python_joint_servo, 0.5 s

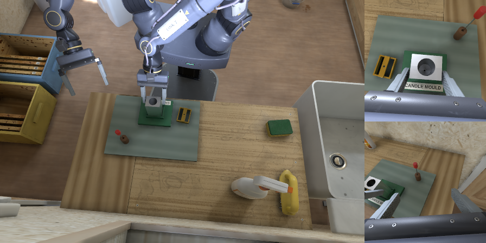R joints -9 10 -27 115 52 32 81, 496 -239 986, 60 44 -67, 59 -81 0, 110. L joints -35 42 11 110 -71 48 -73, 441 -27 888, 49 9 -87, 18 -98 0, 67. Torso joints 465. Base. Camera 791 171 1647, -36 -8 -93, -25 97 1
right.servo_j([-0.155, 0.177, -0.479, 2.008, 0.908, 0.566, 1.411])
right.gripper.move(0.110)
left.servo_j([-0.611, 0.737, 0.185, 1.924, -1.242, 0.842, -1.276])
left.gripper.move(0.067)
torso.move(0.465)
base.move(0.000, 0.000, 0.000)

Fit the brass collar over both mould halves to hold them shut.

right.servo_j([-0.155, 0.176, -0.479, 2.008, 0.907, 0.566, 1.411])
left.servo_j([-0.615, 0.718, 0.196, 1.925, -1.220, 0.859, -1.293])
left.gripper.move(0.080)
